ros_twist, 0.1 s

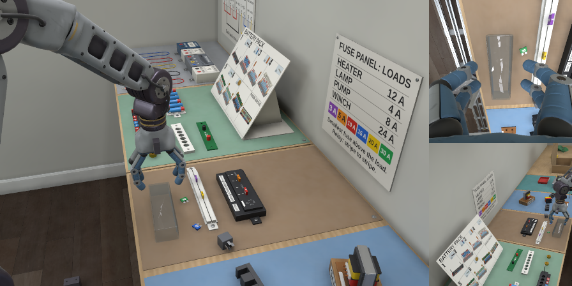R 743 -162 102, 1 0 -100, 45 -89 1, 71, tips 18 -44 147, 18 44 147, -18 44 147, -18 -44 147. Base. Camera 13 -491 681, 83 21 -52, 24 -97 -1

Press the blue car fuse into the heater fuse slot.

twist: {linear: {x: -0.051, y: -0.024, z: -0.107}, angular: {x: 0.00, y: 0.00, z: 0.00}}
gripper: {position: 0.071}
thumb: {thumb_x: 0.000, thumb_y: 0.000, thumb_z: 0.000}
index: {index_x: 0.000, index_y: 0.000, index_z: 0.000}
middle: {middle_x: 0.000, middle_y: 0.000, middle_z: 0.000}
ring: {ring_x: 0.000, ring_y: 0.000, ring_z: 0.000}
cmd_vel: {linear: {x: 0.000, y: 0.000}, angular: {z: 0.00}}
